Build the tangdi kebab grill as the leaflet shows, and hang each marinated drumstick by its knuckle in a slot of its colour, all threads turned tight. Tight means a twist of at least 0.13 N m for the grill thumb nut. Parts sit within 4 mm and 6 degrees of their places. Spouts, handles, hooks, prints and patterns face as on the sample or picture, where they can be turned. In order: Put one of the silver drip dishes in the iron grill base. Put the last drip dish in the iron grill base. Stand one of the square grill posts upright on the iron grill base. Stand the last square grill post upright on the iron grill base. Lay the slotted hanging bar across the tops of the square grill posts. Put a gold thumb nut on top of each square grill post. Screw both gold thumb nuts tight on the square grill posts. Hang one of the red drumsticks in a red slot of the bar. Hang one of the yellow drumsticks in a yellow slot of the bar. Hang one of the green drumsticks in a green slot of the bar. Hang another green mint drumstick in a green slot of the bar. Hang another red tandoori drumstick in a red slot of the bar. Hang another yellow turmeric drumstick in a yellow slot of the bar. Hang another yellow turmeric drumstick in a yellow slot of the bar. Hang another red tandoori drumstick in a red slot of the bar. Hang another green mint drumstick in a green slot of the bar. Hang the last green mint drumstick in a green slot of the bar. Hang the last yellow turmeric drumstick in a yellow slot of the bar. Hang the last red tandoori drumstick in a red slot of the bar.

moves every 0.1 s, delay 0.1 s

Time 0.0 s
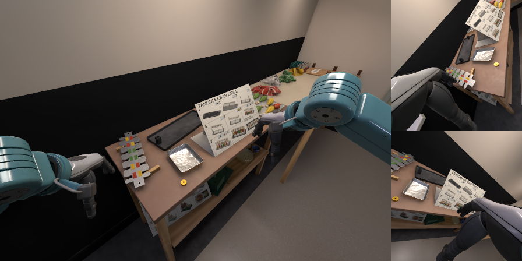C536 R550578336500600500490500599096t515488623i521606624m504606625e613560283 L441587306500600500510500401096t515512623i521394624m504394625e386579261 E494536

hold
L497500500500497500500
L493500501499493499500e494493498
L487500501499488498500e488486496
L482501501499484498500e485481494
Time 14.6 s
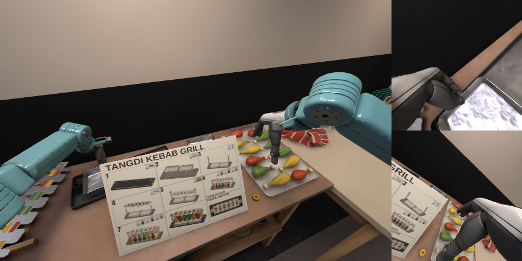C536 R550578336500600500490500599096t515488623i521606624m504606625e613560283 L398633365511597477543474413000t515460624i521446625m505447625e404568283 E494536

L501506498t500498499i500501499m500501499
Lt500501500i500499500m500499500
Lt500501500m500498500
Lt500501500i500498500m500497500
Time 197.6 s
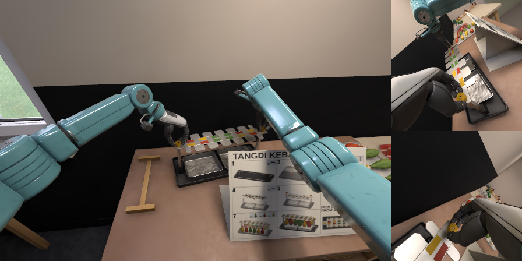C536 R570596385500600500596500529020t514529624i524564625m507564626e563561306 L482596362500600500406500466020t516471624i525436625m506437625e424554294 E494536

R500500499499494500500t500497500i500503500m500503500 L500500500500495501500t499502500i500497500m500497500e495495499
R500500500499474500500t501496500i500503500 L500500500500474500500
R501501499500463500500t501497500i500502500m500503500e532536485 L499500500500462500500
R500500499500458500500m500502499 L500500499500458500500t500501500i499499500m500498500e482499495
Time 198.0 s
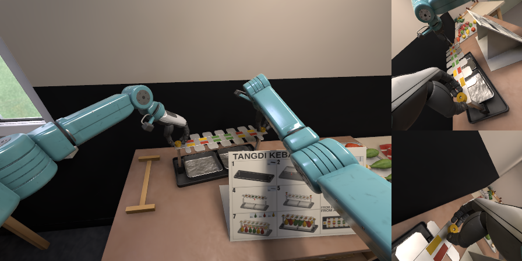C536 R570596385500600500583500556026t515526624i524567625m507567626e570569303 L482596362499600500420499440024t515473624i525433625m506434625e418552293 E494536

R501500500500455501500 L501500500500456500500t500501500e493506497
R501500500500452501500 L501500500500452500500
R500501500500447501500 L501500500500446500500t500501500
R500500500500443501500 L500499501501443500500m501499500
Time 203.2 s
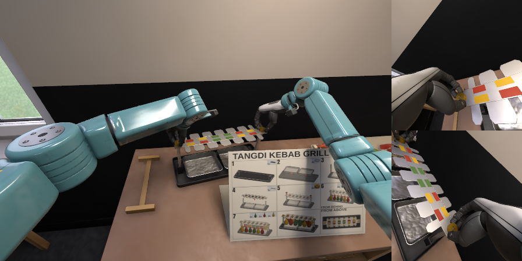C536 R571596385500600500455500589015t515531624i524562626m506561625e589570297 L482596362499600500550500413015t516467624i524437625m505438625e436549296 E494536

R499500500500554500500 L499500499499555499500e450501493
R499500500500557500500 L500500499499557499500
R499499500500557500500 L500500500500556499500
R500499501500553500500 L500500500500553499500e479502494
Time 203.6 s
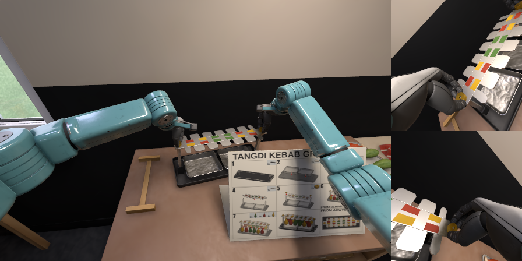C536 R570596385500600499531501595015t515531624i524562626m506561625e584575297 L482596361499600499473499404015t516467624i524437625m506438625e418551293 E494536

R500499501500549500500 L500500501500548499500
R500499500500545499500t502514496i499492498m500494498 L500500501500545499500t500487496i499507498m500506498
R499499500500543499500t500501500i500499500m500499500 L500500501501543500500t500499500i500501500m500501500
R499499500500541499500t500499500i500501500m500501500 L500500500501541500500t500501500i500499500m500499500
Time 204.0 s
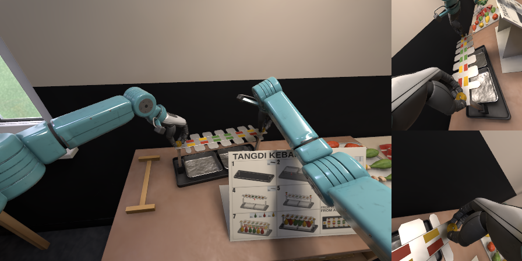C536 R571596385500600500583500556017t515530624i525563626m507562625e570569303 L482596362500600500420500440016t516468624i524436625m506438625e418552293 E494536

R500499500500532499500t500499500i499502500m500501500 L500500500500533500500t500501500i500498500m500498500
R500500499500519500500t500499499i500502499m500502499 L501500500500520500500t500501500i500498500m500498500
R500500500500499500500t501498500i500503500m500502500 L500500501500499500500t500502500i500497500m500497500
R500500500499478500500t501497500i500504500m500504500 L500500501500478501500t500503500m500497500e480496495
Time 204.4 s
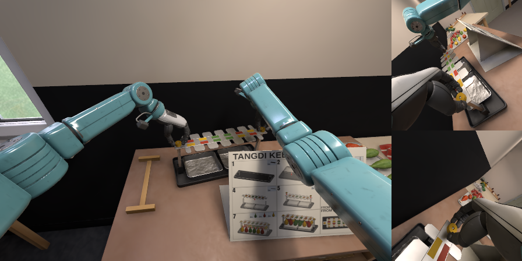C536 R570596385500600500595500531022t514528624i524565625m507564625e562561306 L482596362500600499407500464022t516471625i524434625m506435625e425553294 E494536

R501501500499464500500m500503500 L499501500500464501500t500502499i500500499
R501501499500459500500 L500500499501459500500t499502500i500501500
R500500499500457501500e539521484 L501500499501457499500t499502500i500500501e489502496
R500500500500455501500m500501500 L501500500500455499500i500499501m501499500
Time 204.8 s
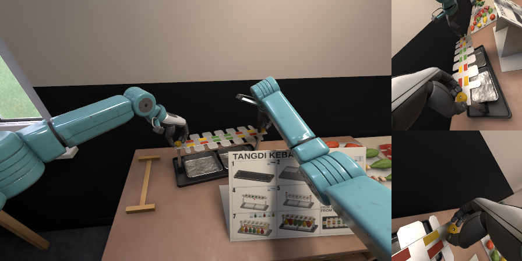C536 R570596385500600500564500576027t515526624i524568626m507567625e576573300 L482596362499600500439500421026t516474624i524433625m506433625e416551292 E494536

R500500500499450501500 L501500500500450500500
R500501500499447501500 L501499501500446500500
R501500500500444501500 L500500501500444500500
R501500501500444502500t500503500i500496499m500498500 L500500501500443500500t500497500i500504500m500503500
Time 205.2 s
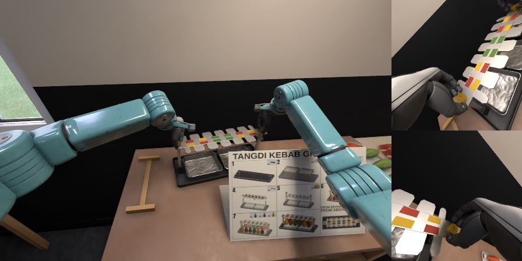C536 R570596384501600499485501599028t515525624i524568626m507568625e588574296 L482596362500600499519499402027t515474624i524432626m507432625e424551295 E494536

R501499501500447502500t500505500i500494499m500496500 L500500500500446500500t500495500i500506500m500505500
R500500501500451501500t500505500i500494500 L500500499500450501500t500495500i500506500m500505500e552493503
R499499500500463501500t500505500m500496500 L500500499500462501500t499500500i500506500m500505500e544489501
R499499500501481501500t500499500i500502500m500496500 L500499499500481501500t500501500i500501500m500505500
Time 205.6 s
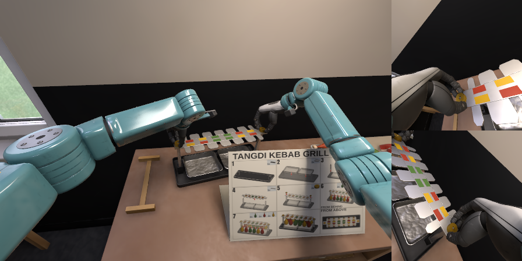C536 R570596385500600499434501575019t515529625i524563626m507564625e587564300 L482596362500600500570500429019t515472625i524438626m507437626e444548296 E494536

R500500500500494500500m500498501 Lt501494499i499503499m500502499
Rt501510497i499494498m500497498 Lt503482495i499507497m499505497
Rt501519494i498489497m499494497 L500500500500500500500t503474491i498511496m499508495
R500500500t501514497i499492499m499497498 Lt502481494i498509497m499507497
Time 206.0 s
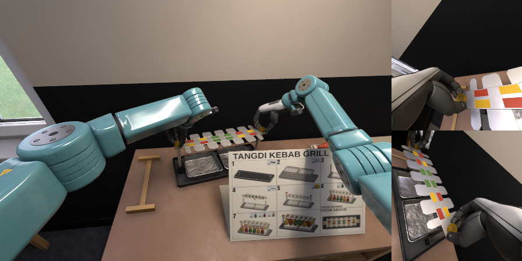C536 R570596385500600499430500571017t516531624i524562625m507562625e586562301 L482596362500600500573500432016t515469624i524439625m506438625e445548296 E494536

Rt501514496i499493498m500495498 Lt502482494i498510497m500508497
R500500500500503500500t501517494i499491497m500493497 L500500500500503500500
R500500500500520500500t501518494i498490497 L500500501500520500500
R500500500500538499500t501519494i498490497m499492497 L500500501500538500500
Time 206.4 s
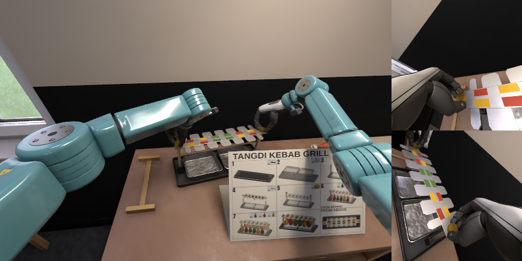C536 R570596385500600499444501583016t515532624i524562625m506562625e587565299 L482596362500600500559500420016t515469624i524439626m506438625e442548296 E494536

R500500499500549499500t502520493i498489497m499491496 L499500500500549500500t502481494e448499497
R499500500501554500500t503523492i498487496m500489496 L499500500499554499500t502479493i498512496m500509496
R500500500501556500500t504524491m500489495 L500500500499556499500t502476491i498513495m499510495
R500500501500557500500 L500500500500557499500t502475491i497514495m499511495
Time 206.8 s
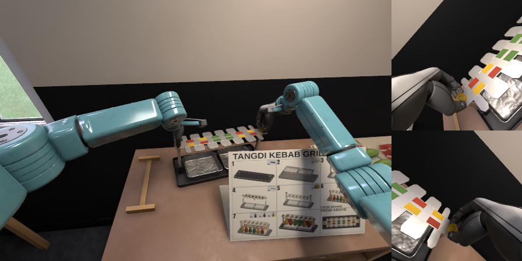C536 R570596385500600500507500600015t514532624i524561625m506562625e588574296 L482596362500600499497499400015t515469624i525439625m506439625e422549294 E494536

R500500501500554500500 L500500500500554499500e476502493
R500500500500550499500 L499499500500549499500
R501499500500546499500t503517495i498492497m500493497 L500499501500545499500t501483494i499509497m500507497
R500499500500543499500t501504499i500498499m500498499 L500500501500543499500t500496499i500503499m500502499
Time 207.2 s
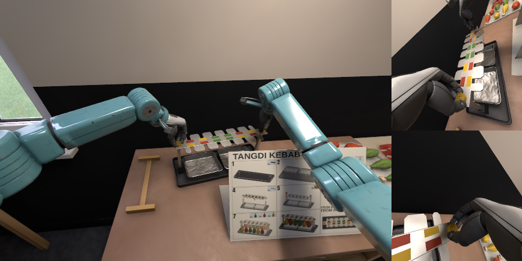C536 R570596385500600500577501564016t514531624i524561625m507562625e575571301 L482596362500600499427499432015t516469624i524439626m506439625e416551292 E494536

R500499500500541499500t500499500i500501500m500501500 L500500501500542500500t500501500i501500500m500499500
R500500500500535499500t501499500i500502500m500501500 L501499500501535500500t499501500i500499500m500498500
R500500500500522499500t501499500i500502500m500502500 L501500499501523500500t498502500i500499500m500497500
R500500500500503500500t501498500i500503500m500502500 L500500499500504500500t498502500i500498500m500497500
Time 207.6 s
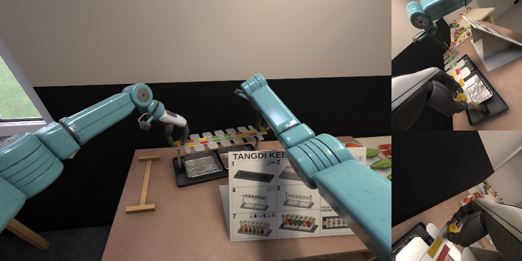C536 R570596385500600500596500529020t513529624i524563625m507564625e561560307 L482596362500600500406500466020t517472625i525437626m506437625e425553294 E494536

R500500500500481501500t501497500i500504500m500504500 L500500500500482501500t498503499i500496499m500496500e483496496
R501501500500466500500 L500500500500466501500t498503499
R501500499500460500500m500501500 L500500499500460500500t499501500i500496500
R500500500500457501500t501499500 L500500499500457499500i499498500e485494496
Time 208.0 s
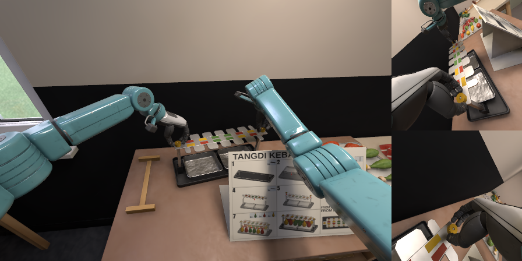C536 R570596385500600500578500563026t514526624i524567625m507568625e572570302 L482596362499600500425499433027t515475624i525433625m506433625e417551293 E494536

R500500500500455501500t501500500m500500501e537514485 L501500499500455499500m501499500e497506499
R501501500500452501500m500501500 L501500500500451500500
R501500500500448501500 L501499501500447500500
R500500500500444501500 L500499501501444500500m500499501
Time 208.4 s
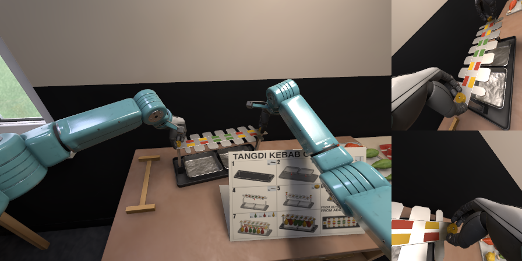C536 R570596385501600499509501600027t515526624i524567625m507568625e586574296 L482596362500600499495499400027t515474624i524432625m507432625e420551294 E494536

R500500500500443501500t500502500i499498500m500498500 L500500501501443500500t500498500m500501501
R500500501500446501500t500505500i499495500m500496500 L500500501500445501500t500494500i500504500m500504500
R501499501500450501500m500496500 L500500500499449501500m500505500e554494504
R500499501500460501500t500505500i500495500m500495500 L500501498500459501500t500495500m500505500e545489501
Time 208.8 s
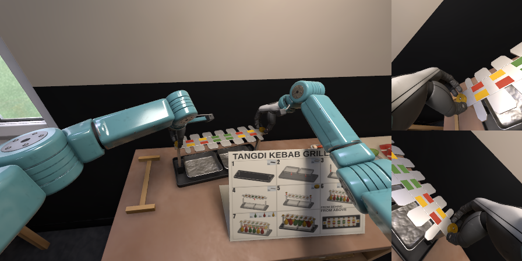C536 R570596385501600499445501584020t515529624i524564626m507565625e589568298 L482596362500600500558499419021t515471625i524435625m507435625e439550296 E494536

R499500500500478501500t500499500i500499500m500495500 L500500499500477501500t500501500i500504500m500505500
R499500500500492500500 Lt501499500i500499501m500501500
Rt500509498i500496499m500498499 Lt502490497i500502499m500504498
Rt501519494i499492497m499496497 Lt503479493i499506497m499507496
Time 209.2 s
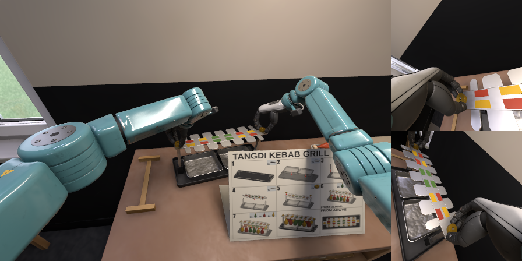C536 R570596385500600500430500571019t516528625i524563626m507561625e586562301 L482596362500600500574500432019t514471625i524436625m507437626e446548296 E494536

Lt504472489i498511496m499512494
Rt501519494i498491497m500493497 Lt504475490
R500500500500508500500 L500500500500507499500t504476491i498511497
R500500500500526500500i498490497 L499500501500525499500
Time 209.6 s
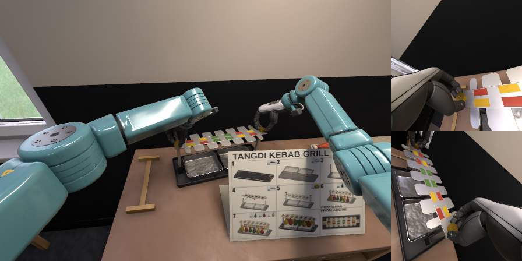C536 R570596385500600499433500574016t515531624i524562625m506562625e587564300 L482596361500600500571500429015t514467624i524436625m506437625e444548296 E494536

R500500500500542499500 L499500501500542500500
R500500500500551499500t503519494m499491497 L500500500500551500500e448499496
R500500501501555500500t505519494m499490496 L500500500500555499500
R501500501501557500500t507520493 L501500500500557499500
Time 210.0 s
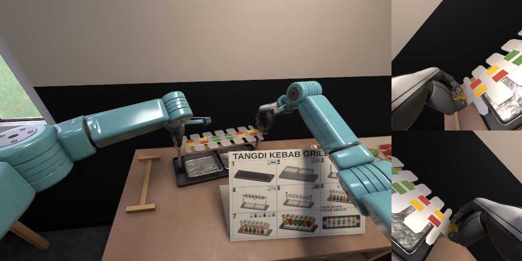C536 R570596385501600499493501600015t511532624i524561625m507563625e590573296 L482596362499600500512500401015t519468624i523436625m506439624e425549295 E494536

R501500501501555500500t508521493i498490497m499489495 L502500500500555499500t497476491i499512496m500509496
R502499501500541500500t510524491m499487494 L502499501500541499500
R502499500500526500500t512525491 L503499501500526499500t492477491i499513496m500507497e493497498
R501501500500496500500t515525491 L501500500500496500500e500498500
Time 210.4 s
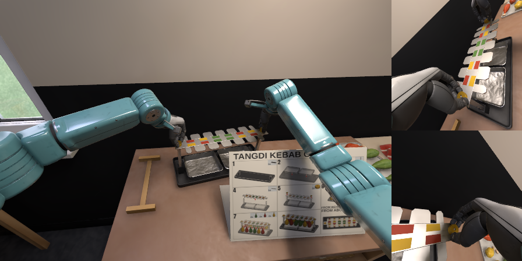C536 R570596385500600500550500587014t507532623i524559625m506563625e582573299 L482596362500600500454500411014t524467624i523436625m505442624e416550292 E494536

Ri498491496 Lt488476490m501505497e503501501
L502500499
Lt489477491
Rt515525491i497489496
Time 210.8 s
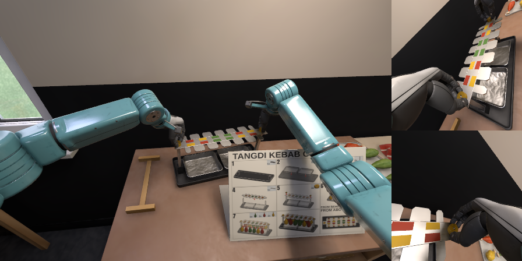C536 R570596385500600500540500592014t509532623i524560625m506563625e584574298 L481596362500600500464500407014t521467624i524435625m506440624e416550292 E494536

R501500500
R501500500500501500500 Lt489477490
R500500500500506500500 Lt496478491
R499499499500512500500t516525490i498488496
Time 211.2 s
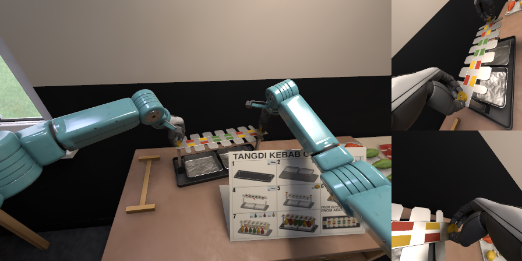C536 R570596385500600500542500591015t510532624i524561625m506563625e583574298 L481596362500600500464500407014t513467624i524435625m506440624e416550292 E494536

R499499499500516500500
R499499499500516500500
R500499500500510500500 Lt505480493i498514495m499506498
Rt507523491m499486494
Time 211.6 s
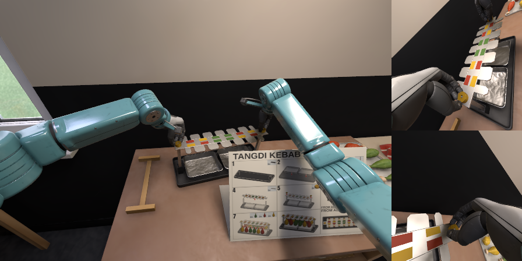C537 R570596384500600500559500581007t524538622i524557624m506563625e579573299 L481596362500600500464500407001t505458620i524439625m506445622e416550292 E494536

R501499499500501500500t498517494i498491497m499484493 Lt512484494i498511496m499506498
Rt491511496m500488495
hold
R500500499t492511496i498491497 Li498511497m500507497
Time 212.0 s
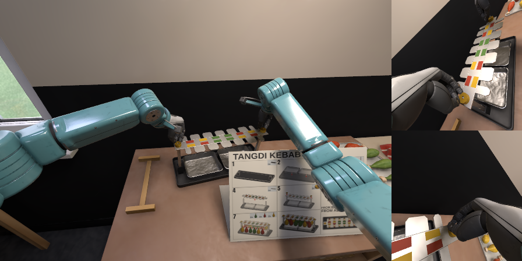C537 R570596385500600500559500580000t526547620i523556624m506562625e579573299 L481596362500600500464500407000t507455619i523440624m506445623e416550292 E494536

R501500499m500487495 Lt510486495
hold
Rt493512494i499490496m499486494 Lt510486495i498512496m500508497
Rt495510496i499491497m499487495 Lm499509497
Rt493498500i500499499m499495497 Lt510485494m499510496
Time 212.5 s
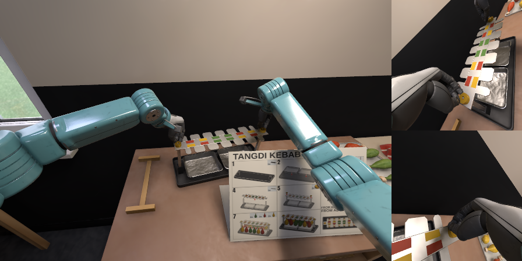C537 R570596385500600500559500580000t526548620i523556625m507560625e579572300 L481596362500600500464500407000t507454620i523440625m507444624e416550292 E494536

Rt490483504i500509500m500505499 Li499513495
Rt489475505i501514501m500510500
Rt488472505m500511500
Rt488473504i500507501m500507501
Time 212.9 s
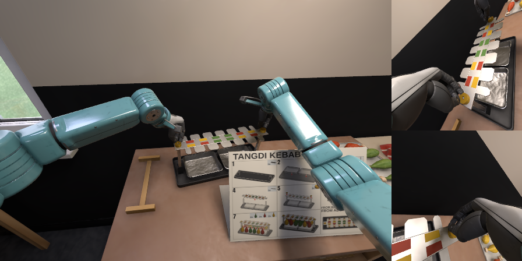C537 R570595385500600501559500580014t522537622i524566625m506566625e579572300 L482596362500600501464500407000t508454620i525441625m506445624e417550292 E494536

Rt490481501
Rt499498500
R499497499t502505500m500499500 Lm500510495
R500490499
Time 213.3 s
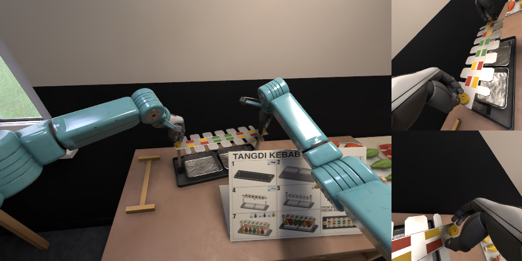C536 R570596385500600500559500580039t512517624i524570626m506571625e579573300 L481596362500600501464500407000t508454620i525441625m506445624e416550292 E494536

R500487499t502505500
R500491499t501502500 Lt510484494
hold
hold
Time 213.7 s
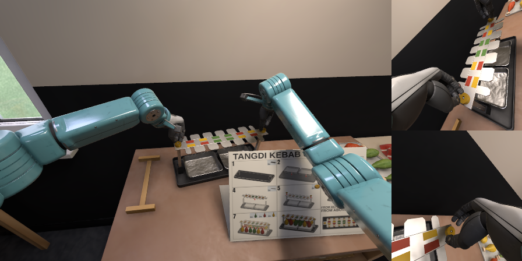C536 R570592384500600500559500580032t515523624i524570626m506570625e579571300 L481596362500600501464500407000t508454620i525441625m507445624e416550292 E494536

Lm498511495
hold
hold
hold
R501501499500497500500
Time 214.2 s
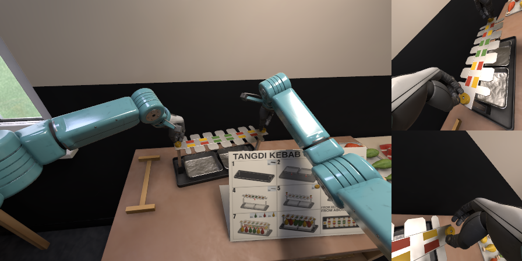C536 R570592384500600500559500581032t515523624i524570626m506570625e579571300 L481596362500600501464500407000t508454621i525441625m505445625e416550292 E494536

R502502499500494500500
R503508499500494500500
R502512499
R501509499500499500500
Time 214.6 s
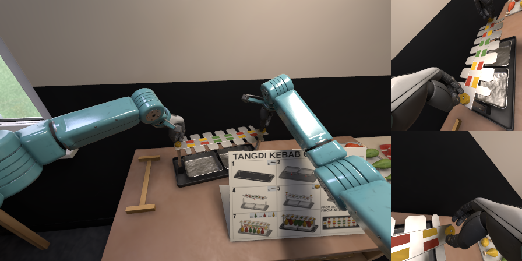C536 R570595384500600500554500584032t515523624i524570626m506570625e581573299 L481596362500600501464500407000t508454621i525441625m505444625e416550292 E494536

hold
hold
Rt500503500i500496500m500497500
Rt500505500i500494500m500495500
Rt500505500i500493500m500495500
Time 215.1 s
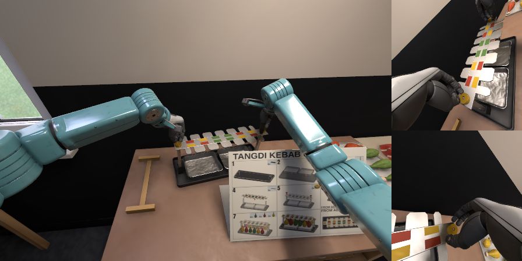C536 R570596384500600500553500585030t515524625i524568626m506569625e581574299 L481596362500600501464500407000t508454621i525441625m505445625e416550292 E494536

Rt500505500i500493500m500495500
Rt500505500i500493500m500495500
Rt500505500i500493500m500495500
Rt500499500i500498499m500495500
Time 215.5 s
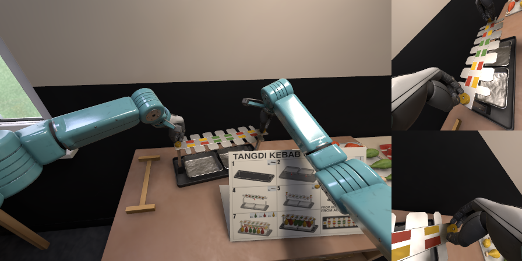C536 R570596384500600500553500585019t515528625i524561626m506563626e581574299 L481596362500600501464500407000t508454621i525441625m505444625e416550292 E494536

Rt501510497i499494497m500496498
Rt502520494i498490496m500492496
Rt503524492i498488496m499491495
Rt502519494i498490497m499493497
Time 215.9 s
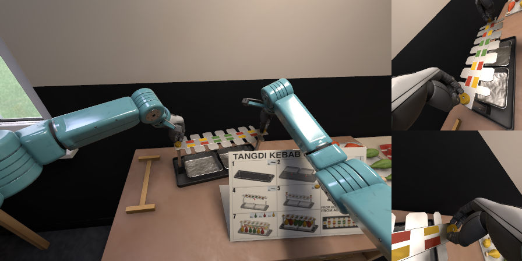C536 R570596384500600500553500585015t515530624i524560626m506561625e581574299 L481596362500600501464500407000t508454621i525441625m505445625e416550292 E494536

hold
hold
R501500500500507500500
R501500500500514500500
R500500500500517500500
